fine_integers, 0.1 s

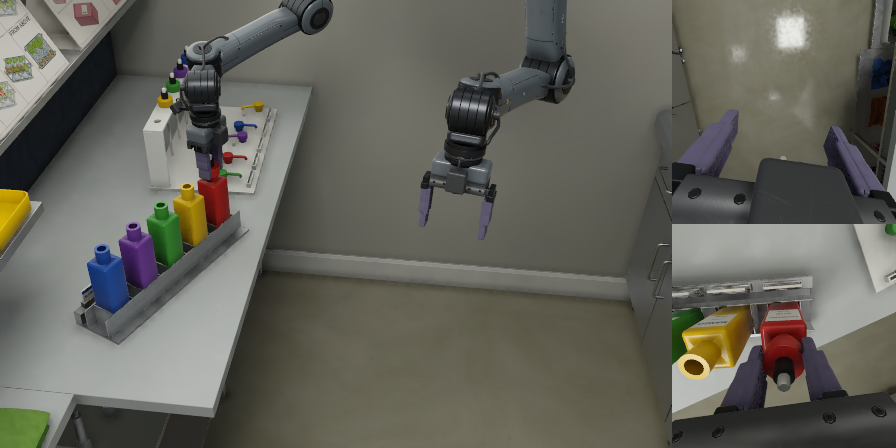R 391 -299 194, 0 0 -100, -93 -36 0, 39. L 343 352 359, 16 7 -99, 42 -91 0, 94. Base. Camera 1275 989 1183, -57 -57 -60, -71 70 1
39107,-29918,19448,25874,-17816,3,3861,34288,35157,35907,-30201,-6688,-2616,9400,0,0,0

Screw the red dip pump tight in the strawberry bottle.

39175,-29843,19448,23419,-20939,3,12,34269,35179,35889,-30201,-6688,-2616,9400,-6,-6,-1
